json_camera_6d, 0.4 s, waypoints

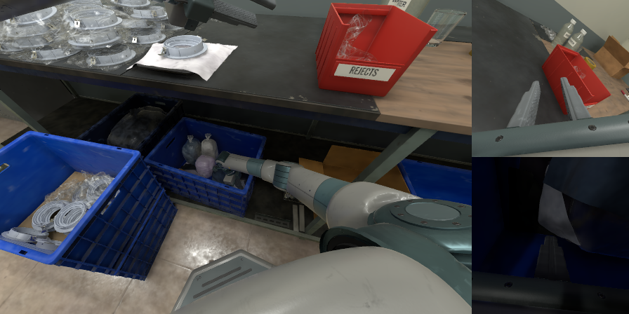R 29 187 1001, 33 67 67, 35 -74 57, 0. L 47 -289 331, 78 -21 58, 58 -8 -81, 40. Camera 1105, 0 -64 -77
{"right": {"position": [0.029, 0.187, 1.001], "rotation": [-0.877, -0.045, 0.478, 0.349, -0.743, 0.571], "gripper": 0.000}, "left": {"position": [0.047, -0.289, 0.331], "rotation": [-0.219, -0.974, -0.062, 0.581, -0.079, -0.810], "gripper": 0.040}}

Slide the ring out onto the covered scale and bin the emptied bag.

{"right": {"position": [0.027, 0.191, 1.010], "rotation": [-0.877, -0.040, 0.478, 0.349, -0.737, 0.579], "gripper": 0.004}, "left": {"position": [0.047, -0.289, 0.331], "rotation": [-0.220, -0.974, -0.062, 0.581, -0.079, -0.810], "gripper": 0.040}}
